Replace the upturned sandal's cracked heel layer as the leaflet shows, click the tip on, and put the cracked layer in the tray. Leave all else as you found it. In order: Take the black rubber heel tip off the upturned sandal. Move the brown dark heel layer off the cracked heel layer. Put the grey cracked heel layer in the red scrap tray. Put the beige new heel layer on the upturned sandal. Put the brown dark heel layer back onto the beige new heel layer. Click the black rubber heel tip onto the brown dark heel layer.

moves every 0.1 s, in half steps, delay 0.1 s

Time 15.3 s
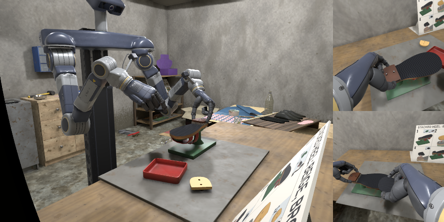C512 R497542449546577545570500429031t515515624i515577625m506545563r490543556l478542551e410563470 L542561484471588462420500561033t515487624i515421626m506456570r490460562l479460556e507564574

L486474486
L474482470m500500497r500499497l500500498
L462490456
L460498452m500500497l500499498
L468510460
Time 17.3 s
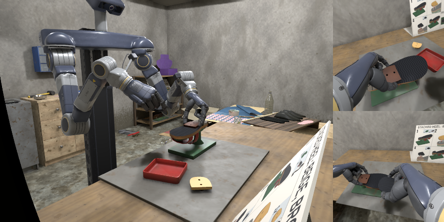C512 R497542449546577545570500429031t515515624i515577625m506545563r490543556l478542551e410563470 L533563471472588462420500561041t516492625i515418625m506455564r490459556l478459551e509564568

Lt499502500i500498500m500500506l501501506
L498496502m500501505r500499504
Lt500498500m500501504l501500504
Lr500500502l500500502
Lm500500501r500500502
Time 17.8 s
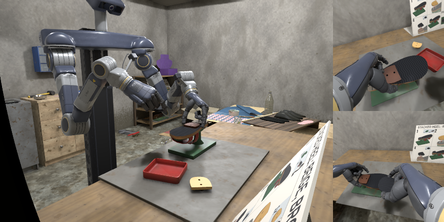C512 R497542449546577545570500429031t515515624i515577625m506545563r490543556l478542551e410563470 L533563471471588462420500561051t515498624i515408625m506456573r490459564l479461558e509564568

hold
L498496502r500500501
L498492502e510494504
L502478508498500500500
L510468518498500502500
L526476536494500504500
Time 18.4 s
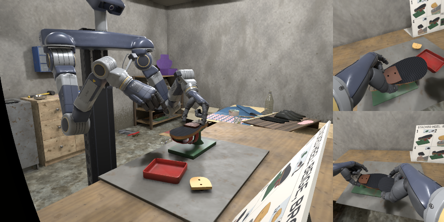C512 R497542449546577545570500429031t515515624i515577625m506545563r490543556l478542551e410562471 L534559473471588462420500560051t515498624i515408625m506456574r490459566l478461559e511562569

L538492554492500506500
L536500552492500506500
L526502540494500504500
L514500520i500501500
hold
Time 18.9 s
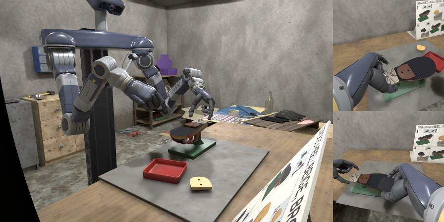C512 R497542450546577545570500429031t515515624i515577625m506545563r490543556l478542551e410562471 L542558484467584456420500560051t515498624i515408625m506456574r490459566l478461559e506565574

hold
hold
L498508502t500495500i500505500
L496518502t500494500i500506500
L496520500t500494500i500506500e488506504
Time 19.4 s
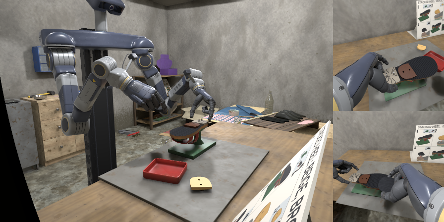C512 R497542449546577545570500429031t515515624i515577625m506545563r490543556l478542551e410562471 L542559484467584457420500560047t515495624i515412625m506456574r490459566l478461559e505565574

L498518500t500495500i500506500
L498514502t500495500i500505500
L498508500t500496500i500505500
L498504500500502500500t500496500i499500500
Lt500498500i500503500
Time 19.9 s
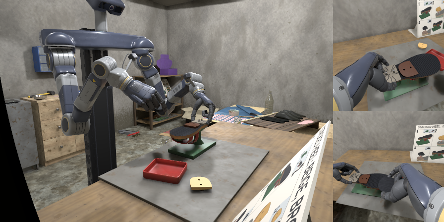C512 R497542449546577545570500429031t515515624i515577625m506545563r490543556l478542551e410563470 L542563483467584457420500561037t515489624i515418625m506456574r490459566l478461559e502566575

Lt500492500i500509500m500500498r500500498l501500498
Lt500487499i501515499m500500497r500500497
R496500498 Lt500486499m500500497r500500497l501500497
R484498482500504500500 Lt500485498i501516498m500500497r500500497
R470498462500508500500 L496496500m500500497r500500497l500500498
R454498442500512500500 L496486500m500500497r500500497l500500498
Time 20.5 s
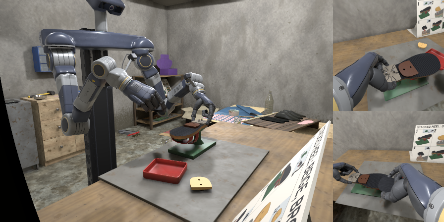C512 R495542447547577544569500428031t515515624i515577625m506545563r490543556l478542551e409563470 L542564483467584457421500561035t515488624i515420626m506456570r490459562l479461556e502566575

R444498428500516500500 L496474500i502516498m500500497r500500497l500499498
R438498422500518500500 L494466498
R438500420500518500500 L490464488m500500497r500499497l500499498
R438498418500518500500 L476464464
R438498418500518500500 L462468440500496500500
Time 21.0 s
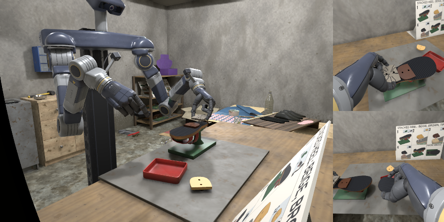C512 R482542428552577537558500419031t515515624i515577625m506545563r490543556l478542551e405563468 L541557482467584457421500561035t514488624i515420626m506456566r490459558l479460553e508564574

R438498418500518500500 L452474424502488500500m500499498r499499499l500499498
R438500418500518500500 L448482418504480498500e544474438
R438500418500518500500 L450492422504472498500e536474430
R440498420498518500500 L454500430506466498500
R442498424498518500500 L454502432506464498500
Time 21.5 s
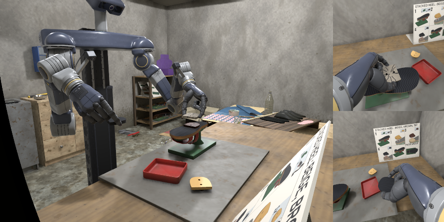C512 R465542404558576528544500410031t515515624i515577625m506545563r490543556l478542551e401560462 L530552462474585455413499549036t514488624i515420626m506455563r490458556l478458551e519558560

R446498430500516500500 L456502432504464498500
R458498446500512500500 L456502432504464500500
R470498464500508500500 L456502432506464500500e491458396
R484498484 L456502432506464498500e481454394
R496498498498502500500 L456502432506466498500e465454396
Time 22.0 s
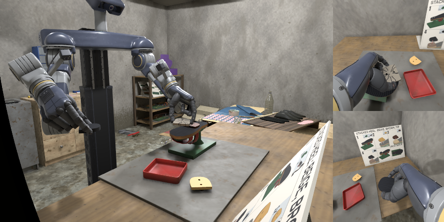C512 R453542387561576521532500405031t515515624i515577625m506545563r490543556l478542551e398557456 L518553443490588454401498517036t514488624i515420626m506455563r490458556l478458551e520549533

L454508432508466498500e451454400
L456518432508466498500
R500498502 L460538438512470500500
L466556448516478502500
L478570462516488502500t502485499i501515498r500499499
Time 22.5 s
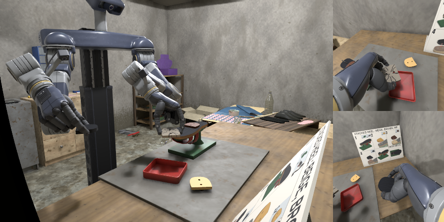C512 R452542386561576520531500405031t515515624i515577625m506545563r490543556l478542551e398557456 L507558424505592462401499485036t514488624i515420626m506455563r490458556l478458551e506537507

L488576478514494502500
L494566490512498502500
L498546496508500502500
L500522500504500502500
L500506502
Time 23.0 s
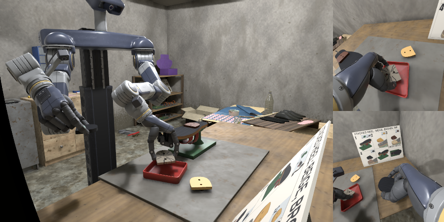C512 R452542386561576520531500405031t515515624i515577625m506545563r490543556l478542551e398557456 L503576417506596474402501478036t515488624i515420625m506455563r490457556l478458551e494534500

hold
hold
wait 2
R504496504 L504498506
R504496506
hold
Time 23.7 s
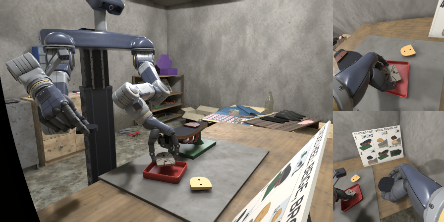C512 R453542386561576520531500405031t515515624i515577625m506545563r490543556l478542551e398557456 L503577417506597475402500478036t515488624i515420625m506455563r490457556l478458551e494534500

hold
hold
L500514502
L502528502
L502532504
L502526502
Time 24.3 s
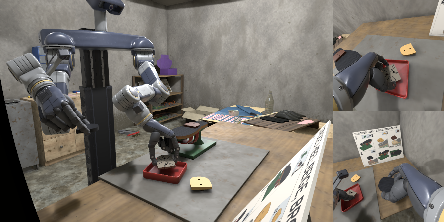C512 R453542387561576520531500405031t515515624i515577625m506545563r490543556l478542551e398557456 L504580417506597475402500478036t515488624i515420625m506455563r490457556l478458551e493535500

L502518502
L500512502t500485498i502515498
hold
L500500504
hold
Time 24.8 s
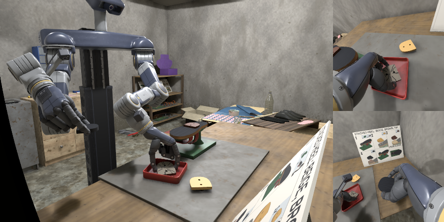C512 R453542387561576520531500405031t515515624i515577625m506545563r490543556l478542551e398557456 L504585417506597475402500478036t515488624i515420625m506455563r490457556l478458551e492537501

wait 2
Lt500492499i500508499
Lt501500500i500501500
Rt502523495i502478496 Lt500501500i500498500
Lt500502500i500497500
Lt500503500i501496500
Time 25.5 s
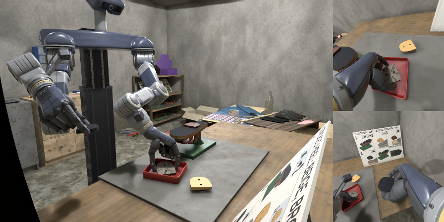C512 R453542387561576520531500405031t515515624i515578625m506545563r490543556l478542551e398557456 L504585417506597475402500478038t515490624i515418625m506455563r490457556l478458551e492537501

Lt500507500i500493500m500501503r500501502l500501501
Lt500505500m500500506r501503503l501502505
Lm500500506r500502506l500501504
Lm500500506r500501504l501502504
Lm500501505l501501504
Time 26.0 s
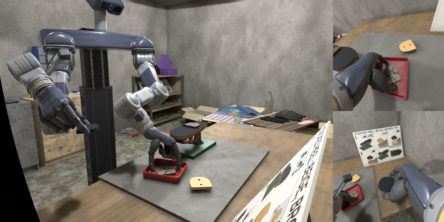C512 R453542387561576520531500405031t515516624i514578625m506545563r490543556l478542551e398557456 L504585417506597475402500478048t515496624i515411625m506456568r490460559l478460554e492537501

Lm500501504r500500502l501501504
Lr500500502
Lr500500502
Lr500500502
Lr500500502
L500496504r500500502
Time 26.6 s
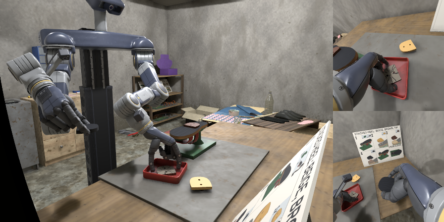C512 R453542387561576520531500405031t515516624i514578625m506545563r490543556l478542551e398557456 L504585417506597475402500478047t515496624i515411625m506457574r490460564l479461559e492537501

L500482504
L500462504e514484496
L508448498496502500500e520482496
L520442488490504500500
L536454476482508498500
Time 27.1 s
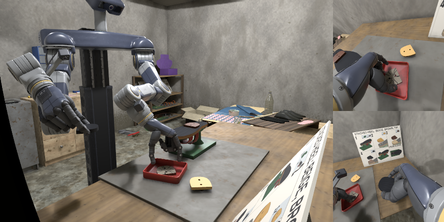C512 R453542387561576520531500405031t515516624i514578625m506545563r490543556l478542551e398557456 L505576416506596473402500479047t515496624i515411625m506457574r490460566l479461559e495535500

L554478462474512496500
L562498454468512496500
Rt500522496i503476495 L566504452466512496500
L564512454466514496500
L560524458468514496500
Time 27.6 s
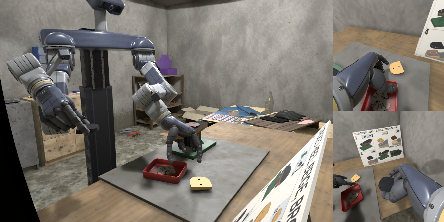C512 R453542386561576520531500405031t515516624i514578625m506545563r490543556l478542551e398557456 L520573403504585448401499490047t515496624i515411625m506457574r490460566l479461559e502536504

L546534468476510496500
L526540484486504498500
L508530496492502500500
L500514502
hold
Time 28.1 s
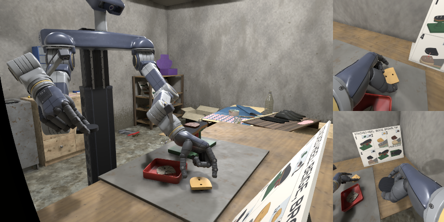C512 R453542386561576520531500405031t514515624i514578625m506545563r490543556l478542551e398557456 L528581396502576436400500496047t515496624i515411625m506457574r490460566l479461559e504539507

hold
hold
L500508504t500495500i500505500
L502518502500498500500
L502520502t500495500i500505500
L500516502t500495500i500505500
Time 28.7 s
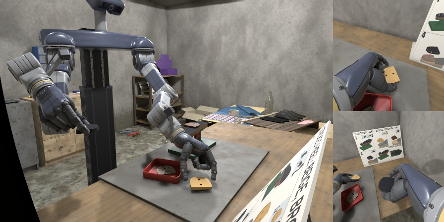C512 R453542387561576520531500405031t514515624i514578625m506545563r490543556l478542551e398557456 L529584396503577436400500496041t515492624i515415625m506457574r490460566l479461559e503539507

L498514504i500505500
L500508504t500496500i500505500
Lt500498500i500503500
Rt503523496 Lt500492500i500508500m500500498r500500498l500499499
Lt501486499i501513499m500500497r500500497l501500497
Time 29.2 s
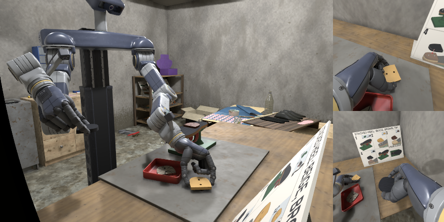C512 R453542387561576520531500405031t514515624i514578625m506545563r490543556l478542551e398557456 L529586396503576436400500496037t515489624i515418626m506457574r490460566l479461559e502539507

Li501514499m500500497r500500497l501500497
Lt501484498i502515498m500500497r500500497l501500497
Lm500500497r500500497
L500496502t500485498i501515498m500500497r500500497l500500498
L500482504m500500497r500500497l500500498e508492496
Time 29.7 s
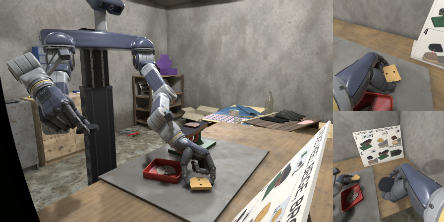C512 R453542387561576520531500405031t515515624i514578625m506545563r490543556l478542551e398557456 L529586396503577436400500496035t515488624i516419626m506457568r490460561l479461555e502539506

L502462508e518492504
L504442522500504498500m500500497r500499497l500499498e532504522
L506426538500508500500
L508416550500510500500
R502498506 L510412556500512500500m500499498r499499499l500499499
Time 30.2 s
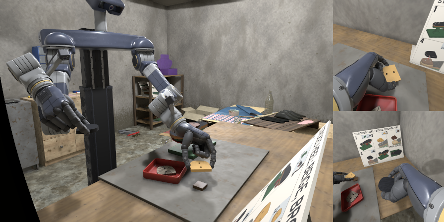C512 R453542387561576520531500405031t515515624i514578625m506545563r490543556l478542551e398557456 L530572402501576436400500499035t515488624i515420626m506457565r490459557l479460552e509540512

R514498520500496500500 L512418566500516500500e544512554
R528498540500492500500 L514426576500518500500e544512562
R542498562500488500500 L515446588500522500500m500499499r500498499l500499499e538522574
R552500576500484500500 L517464596500526500500
R558500582500482500500t501523495 L519482602500526502500
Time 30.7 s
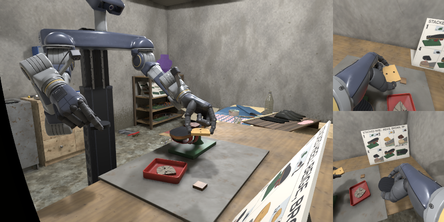C512 R460542397560576524538500407031t515515624i514578625m506545563r490543556l478542551e400558459 L532554422490577436401501516035t515488624i515420626m506455562r490458556l478458551e521545528

R560500584500482500500 L521492606500526502500
R558498584500482500500 L519498606500528500500e499534600
R558498584500482500500 L517498604500528500500e493528598
R558500584500482500500 L519498604500528500500e483524592
R558500584500482500500 L519500604500528500500e477520586
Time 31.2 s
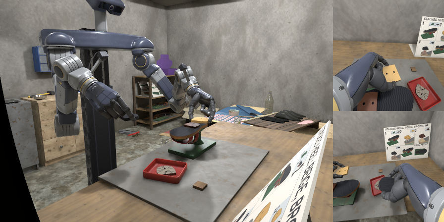C512 R478542422554577535555500416031t515516624i514578625m506545563r490543556l478542551e404562467 L538552453473576441409500542036t515488624i515420626m506455562r490457556l478458551e520557561

R558498582500482500500 L517500604500526500500
R556498582500482500500 L517500602502526500500
R554500578500484500500 L515508590502522500500
R550500572502484498500e512498506 L512518576500514500500
R538500558502488498500 L508524556500508502500
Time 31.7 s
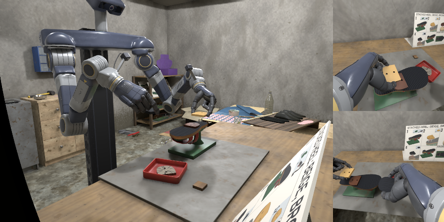C512 R494542444547577543568500426031t515516624i514578625m506545563r490543556l478542551e409563470 L542554479462577448420501560036t515488624i515420626m506455562r490457556l478458551e510562578

R524498538500492500500 L504524536
R510498520 L500514518
hold
R498498500
hold
hold
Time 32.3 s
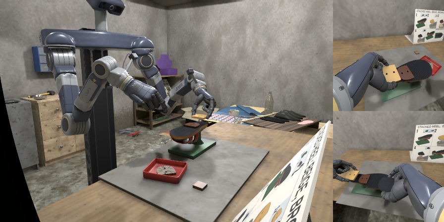C512 R497542450546577545570500429031t515516624i514578625m506545563r490543556l478542551e410562470 L542557484460576449421500561036t515488624i515420626m506455562r490457556l478458551e505564579

hold
R496500500 L498500500
R494500498 L496500500
Rt500522496
R496498500
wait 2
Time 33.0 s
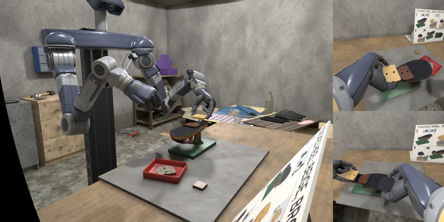C512 R497542449546577545570500429031t514516624i514578625m506545563r490543556l478542551e410562470 L542558484460576449421500561036t515488624i515420626m506455562r490457556l478458551e505564579

L498500500502498498500
L498502498
L498504498
L498504500
L498506502500498498500
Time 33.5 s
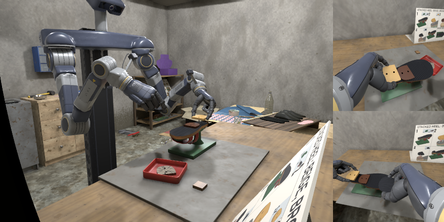C512 R497542449546577545570500429031t513515624i514578625m506545563r490543556l478542551e410562470 L542558483461577449420500560036t515488624i515420626m506455562r490457556l478458551e505564579

L498506502
hold
L498500500
Rt503523496
hold
hold
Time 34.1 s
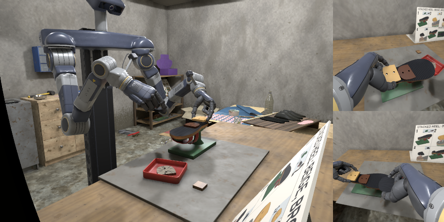C512 R497542449546577545570500429031t513515624i514578625m506545563r490543556l478542551e410562470 L542560483462578449420500560036t515488624i515420626m506455562r490457556l478458551e503565579

L498504502
L498510502
L498512500
L498512500
L498510502
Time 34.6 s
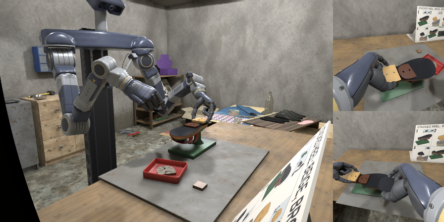C512 R497542449546577545570500429031t514515624i514578625m506545563r490543556l478542551e410562470 L542562483462577449420500560036t515488624i515420626m506455562r490457556l478458551e502566578

hold
L498500500
hold
hold
L496498502
hold
